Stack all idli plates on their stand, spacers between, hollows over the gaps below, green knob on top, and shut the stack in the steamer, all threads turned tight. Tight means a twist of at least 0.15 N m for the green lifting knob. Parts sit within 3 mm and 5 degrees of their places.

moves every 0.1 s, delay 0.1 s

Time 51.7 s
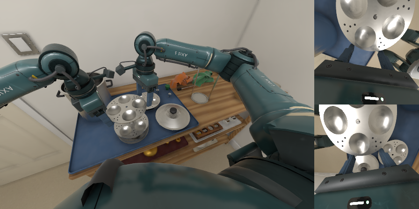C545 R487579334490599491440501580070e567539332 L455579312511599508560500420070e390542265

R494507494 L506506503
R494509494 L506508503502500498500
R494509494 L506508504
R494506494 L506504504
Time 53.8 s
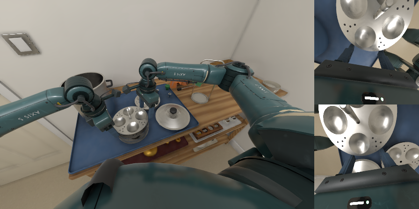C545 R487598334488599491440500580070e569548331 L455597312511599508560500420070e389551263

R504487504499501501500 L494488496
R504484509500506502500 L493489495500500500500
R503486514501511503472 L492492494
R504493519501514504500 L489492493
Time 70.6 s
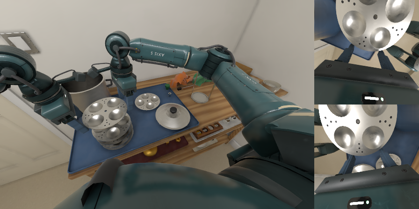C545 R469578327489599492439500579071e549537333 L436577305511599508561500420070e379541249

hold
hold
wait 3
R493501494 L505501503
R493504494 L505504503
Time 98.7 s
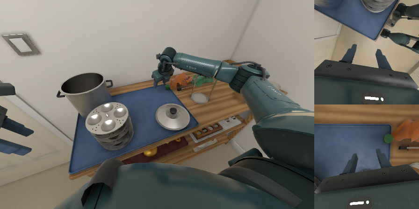C545 R505594389485590540585491552056e579549329 L408573285513599510560500420058e370541215

R514506522502517503500
R514507522502517503500
R514507522502517503500
R515507521502517503500
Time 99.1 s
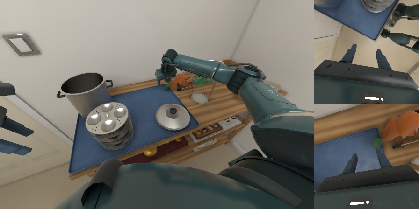C545 R512597399492589546596495527056e576550329 L408573285513599510560500420058e370541215

R515509520502517502500
R512514518502516502500
R510518515502515502500
R508517511502512502500
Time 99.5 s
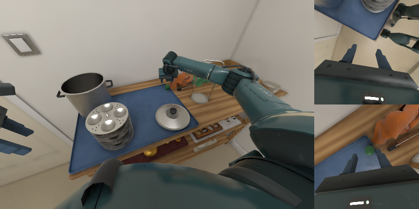C545 R517601407500588548600498505056e573552330 L408573285513599510560500420058e370541215

R505513506501507502500
R502507502500503501500
R500502501500501500500
hold
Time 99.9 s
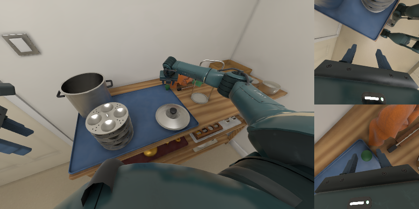C545 R519607410504587549600500492056e571555330 L408573285513599510560500420058e370541215

R500499500
hold
hold
hold
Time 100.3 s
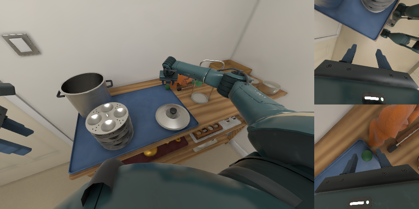C545 R519607410504587549600500492056e570555330 L408573285513599510560500420058e370541215

R500508501
R499516502
R499518501
R500513500
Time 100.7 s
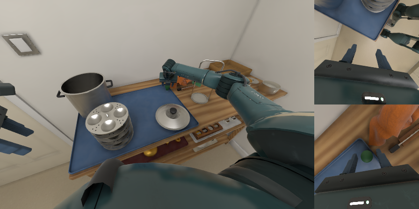C545 R519612411504587549600500492056e569557330 L408573285513599510560500420058e370541215

R500507500
hold
hold
R500500500500500500460
R500500500500500500460
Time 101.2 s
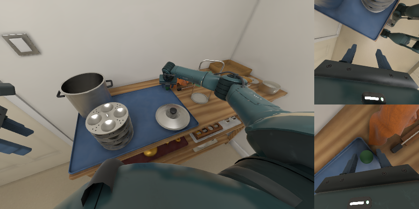C545 R519614411504587549600500492056e569557330 L408573285513599510560500420058e370541215

R500500500500500500460
R500500500500500500460
R500500500500500500463
hold
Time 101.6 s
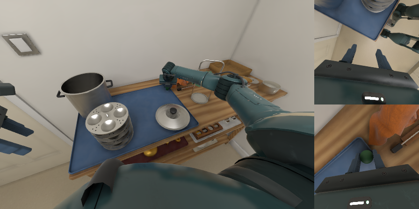C545 R519614411504587549600500492034e569558330 L408573285513599510560500420058e370541215

hold
hold
R498490497500498500500
R495480493500495500500
R489471484500491500500
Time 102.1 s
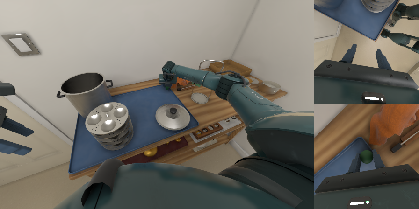C545 R518610409502587549600500496034e571556330 L408573285513599510560500420058e370541215

R483467475500488500500
R478469467500487500500
R475475462500486500500e513489498
R473480459500485500500e511490498
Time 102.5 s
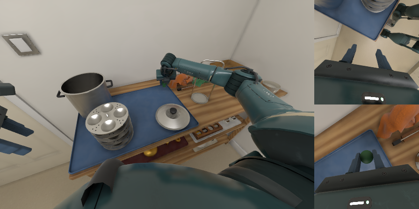C545 R509597395492586550599500516034e578551329 L408573285513599510560500420058e370541215

R472483457499486500500
R472484456499486500500
R472484456499486500500
R472484457500486500500
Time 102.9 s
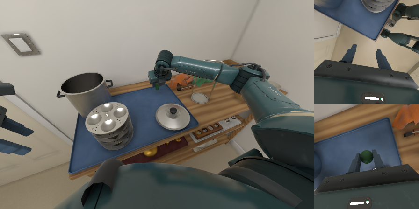C545 R497589376482587546593500537034e579548329 L408573285513599510560500420058e370541215

R471484457500486500500
R471484456499486500500
R471484456499486500500
R472484456500486500500
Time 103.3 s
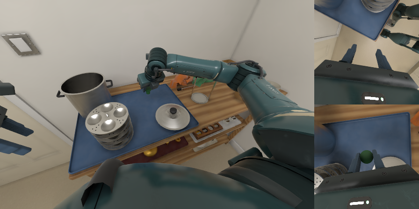C545 R485582356473587541583500556034e574546330 L408573285513599510560500420058e370541215

R472484456500486500500e481492505
R472484456499486500500e479490506
R472485456499486500500e476490505 Le499501500
R472486455500486500500
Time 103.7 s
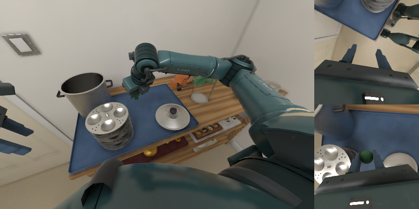C545 R474575339465587535571500570034e568542332 L408573285513599510560500420058e370540215

R472487455500487501500
R473493455500488500500
R474496459500489500500
R480499469499492500500
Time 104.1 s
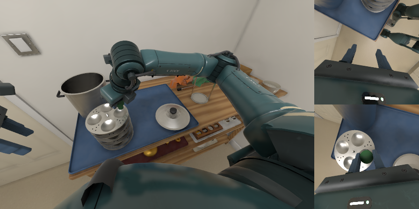C545 R461571317459587528555499584034e551540334 L408573285513599510560500420058e370540215

R487500479499495500500
R494500490
R498500497
R500500500
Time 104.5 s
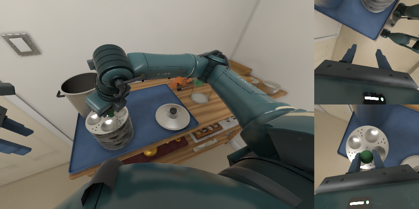C545 R458571311458587525551500586034e546540333 L408573285513599510560500420058e370540215

hold
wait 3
R494501504
R488502508
R486502509
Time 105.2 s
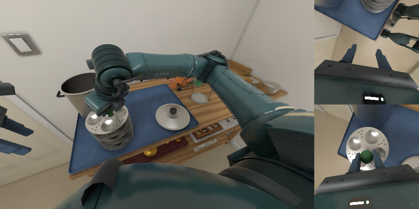C545 R455572313458587525551500586034e544540333 L408573285513599510560500420058e370540215

R487502508
R491503505
R496504502
R499505501
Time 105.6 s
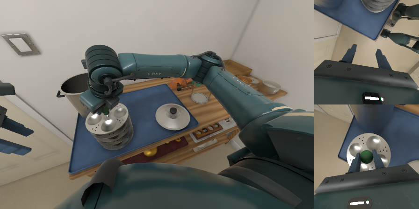C545 R451573315458587525551500586034e542541333 L408573285513599510560500420058e370540215

R500504501
R500503500
R500501500
hold
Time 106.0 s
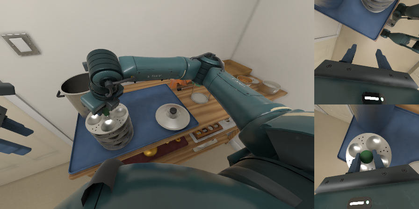C545 R451574315457587525551500586034e542542333 L408573285513599510560500420058e370540215

hold
R500503500
R500506500500500500514
R500505500
hold
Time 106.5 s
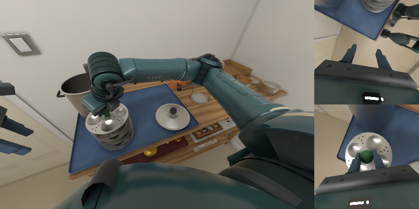C545 R451576315458587525551500586044e542543333 L408573285513599510560500420058e370540215

hold
hold
R500500500500498498500
R501500499499496496500
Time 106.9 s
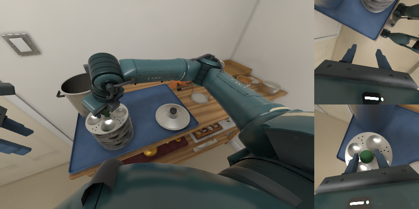C545 R451576316458587525550499587048e542542333 L408573285513599510560500420058e370540215

R501500499497493493500
R500500499496491490500
R500500499496491489500
R501500498496490489500
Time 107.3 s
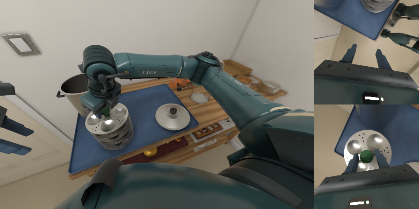C545 R451576315466593517541498591048e540541332 L408573285513599510560500420058e370540215

R501501498496489488500
R501500499496490488500
R501500499496490489500
R502500499496490489500
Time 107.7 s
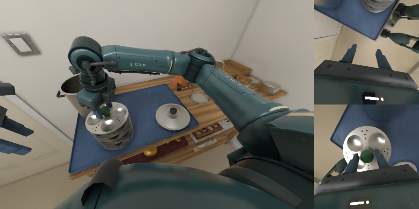C545 R452576315483598506523498597048e532538331 L408573285513599510560500420058e370540215

R502500500497491489500
R501500500497491490500
R501500500498493492500
R501499500499496495500
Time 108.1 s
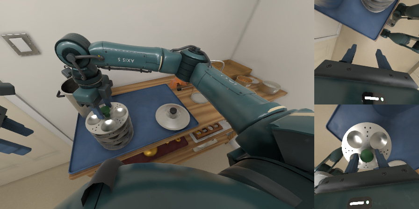C545 R453576315498600501510499599048e526536329 L408573285513599510560500420058e370540215

R500499500499498498500
R500500500
hold
hold
hold
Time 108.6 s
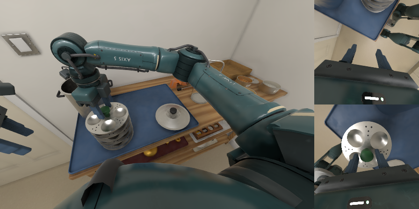C545 R453576315500600500508500600048e525536328 L408573285513599510560500420058e370540215

R500500500500479500497e501495500
R500500500500457500500e502488500
R500500500500450500500
R500500500500449500500
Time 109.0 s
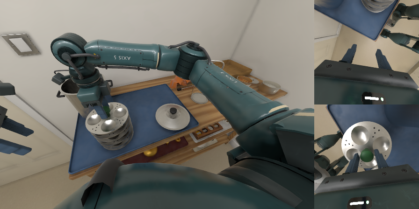C545 R453576315500600500459500591045e526533328 L408573285513599510560500420058e370540215

R500500500500449500500
R500500500500450500500
R500500500500449500500
R499500500500449500500
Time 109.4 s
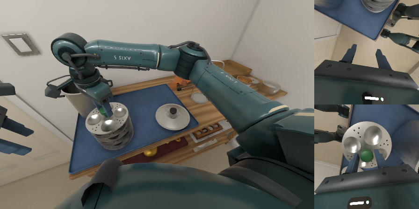C545 R453576315500600500407500536045e526533328 L408573285513599510560500420058e370540215

R499500500500449500500
R500500500500449500500
R500500500500450500500
R500500501500450500500
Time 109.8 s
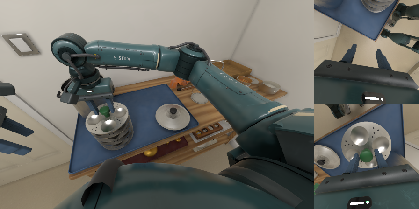C545 R452576314500600500408499461045e526534328 L408573285513599510560500420058e370540215

R500500500500449499500
R500500500500449500500
R500500500500449500500
R500500500500456500460
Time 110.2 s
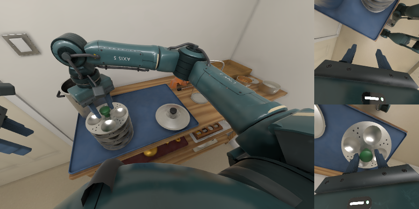C545 R452576315500600500453499412045e526534328 L408573285513599510560500420058e370540215

R500500500500493500460
R500500500500532500460
R500500500500548500464
R500501499500552500500
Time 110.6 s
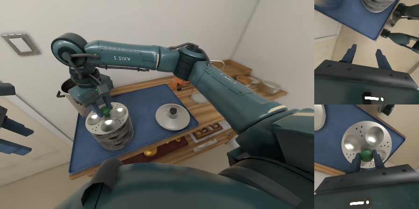C545 R452576315500600500439500420034e526534328 L408573285513599510560500420058e370540215

R500501499500552500500
R500501499500552500500
R499501499500552500500
R499502499500551500500
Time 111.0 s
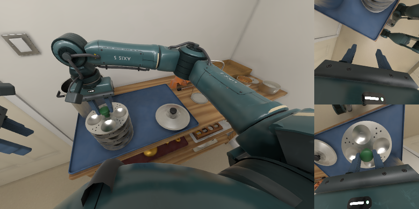C545 R452576315500600500401500488034e526534328 L408573285513599510560500420058e369540215

R499502499500551500500
R499502499500552500500
R499502499500552500500
R499502499500551500500
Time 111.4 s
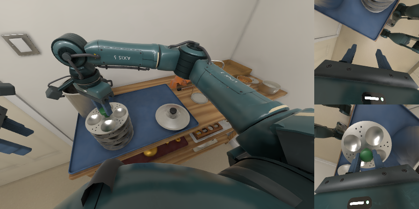C545 R452576315500600500415500553034e526533328 L408573285513599510560500420058e369540215

R499502499500552500500
R499502499500552500500
R498502499500552500500
R498502499500551500500
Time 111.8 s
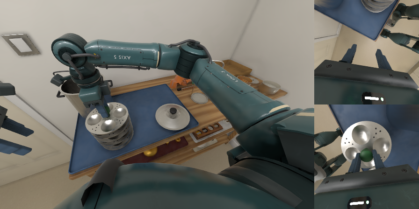C545 R453576315500600500488500599034e526532328 L408573285513599510560500420058e369540215

R498502500500551500500
R498502500500552500500
R498502500500552500500
R499502500500552500500
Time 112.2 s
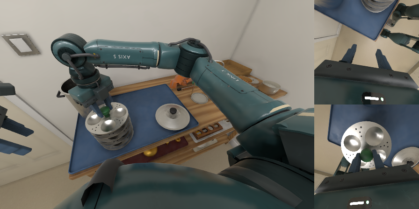C545 R452576315500600500562500579034e526531328 L408573285513599510560500420058e369540215

R499502500500552500500
R498502500500552500500
R499502500500552500500
R499502500500552500500
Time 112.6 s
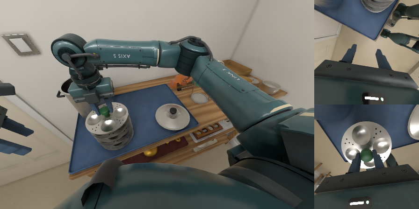C545 R452577315500600500599500511034e526530328 L408573285513599510560500420058e369540215

R499501500500552500500
R499501500500552500500
R499501500500551500500
R499501500500548500500
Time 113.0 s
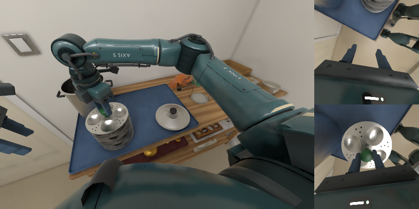C545 R452577315500600500584500446034e526529328 L408573285513599510560500420058e369540215

R499501500500530500500
hold
hold
R500501500500500500500
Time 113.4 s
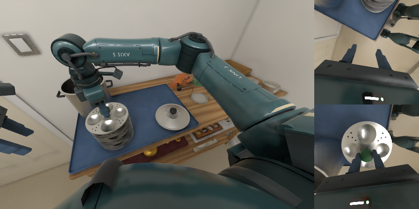C545 R452577315500600500559500419034e526528328 L408573285513599510560500420058e369540215

hold
R499501500500496500511
R499501500500478500500
R500501500500458500500
R500500500500450500500
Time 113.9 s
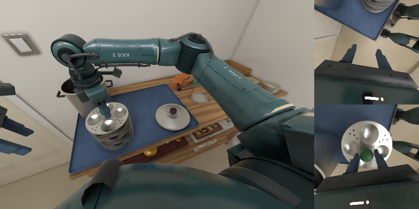C545 R452577315500600500576500435045e526528328 L408573285513599510560500420058e370540215

R500500500500449500500
R500500500500448500500
R500500500500448500500
R500500500500448500500
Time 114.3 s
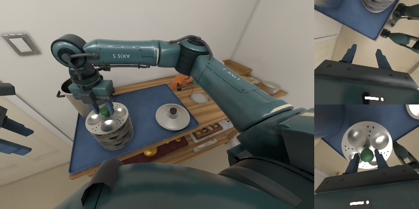C545 R452577314500600500599500517045e526530328 L408573285513599510560500420058e370540215

R500500500500448500500
R500500501500449500500
R500501500500449500500
R501501500500448500500
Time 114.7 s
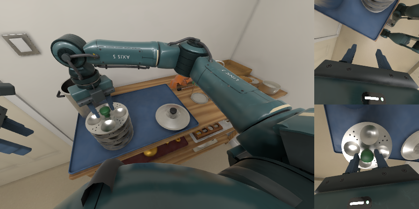C545 R452577315500600500558500581045e526531328 L408573285513599510560500420058e370540215

R501500500500448500500
R500500500500448500500
R500500500500448500500
R500500500500448500500
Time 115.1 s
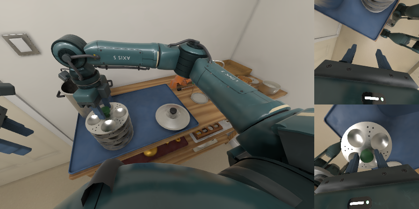C545 R452577314500600500482500598045e526532328 L408573285513599510560500420058e370540215

R500500500500449500500
R500500500500449500500
R500500500500448500500
R500500500500448500500
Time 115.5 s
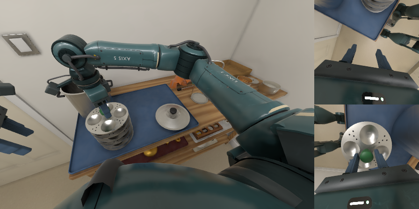C545 R452577315500600500424500565045e526533328 L408573285513599510560500420058e370540215

R500500500500449500500
R500500500500449499500
R500500500500448499500
R500500500500448500500
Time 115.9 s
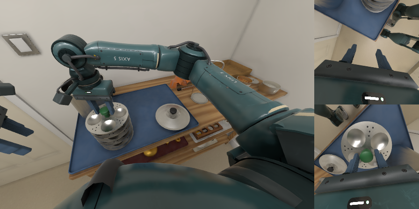C545 R452577314500600500402500482045e526533328 L408573285513599510560500420058e370540215

R500500500500448500500
R500500500500448500500
R500500500500449500500
R500500501500448499500
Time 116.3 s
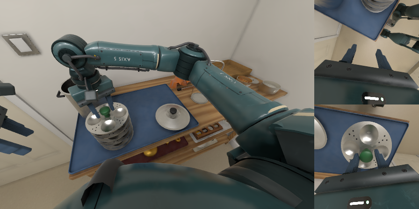C545 R452577314500600500443500418045e526534328 L408573285513599510560500420058e370540215

R500500500500455499460
R500500500500492500460
R500500500500531500460
R500500500500549500500
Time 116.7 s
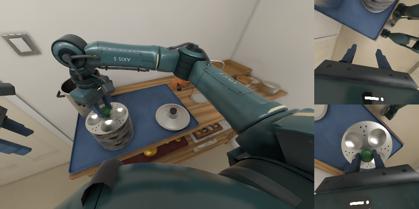C545 R452577315500600500464500407035e526534328 L408573285513599510560500420058e370540215

R500500499500552501500
R500500499500552500500
R500500499500552500500
R499500499500552501500
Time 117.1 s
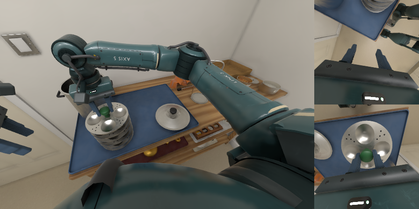C545 R452577315500600500409500460034e526533328 L408573285513599510560500420058e370540215

R499500499500552501500e499503500
R499500499500552501500
R499500499500552501500
R499500499501551500500
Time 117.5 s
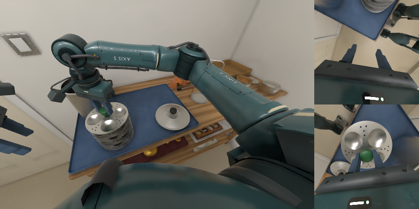C545 R452577315500600500407500537034e526534328 L408573285513599510560500420058e369540215

R499500499501552500500
R499500500501552501500
R499500500501551501500
R499500500501551500500
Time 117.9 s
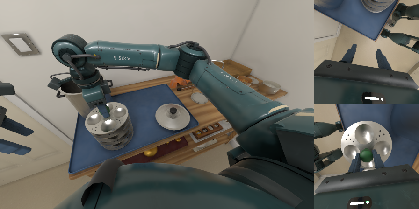C545 R453577315500600499461501592034e526533328 L408573285513599510560500420058e369540215

R499500500501552500500
R499500500501552500500
R499500500501552500500
R499500500501552500500
